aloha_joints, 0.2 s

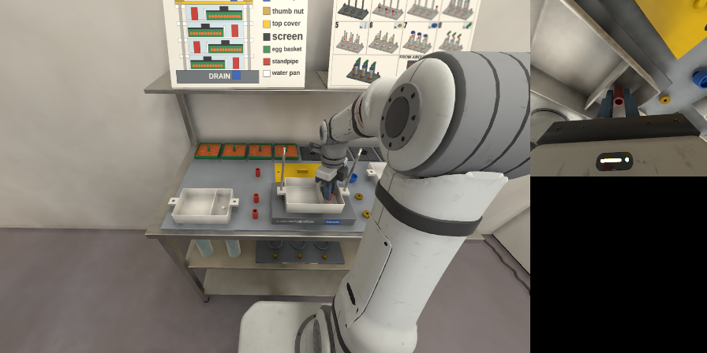R joints 4 10 117 -9 60 -46, 453 -54 81, -12 -12 -98, 74 -68 -1, 18. Torso joints 386. Base. Head 1 43. Camera 5 152 572, 73 2 -68, 2 -100 0
[0.062, 0.170, 2.050, -0.153, 1.045, -0.807, 0.16, 0.386, 0.000, 0.000, 0.000, 0.025, 0.752]

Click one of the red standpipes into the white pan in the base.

[0.066, 0.168, 2.050, -0.146, 1.047, -0.814, 0.00, 0.385, 0.000, 0.000, 0.000, 0.025, 0.752]
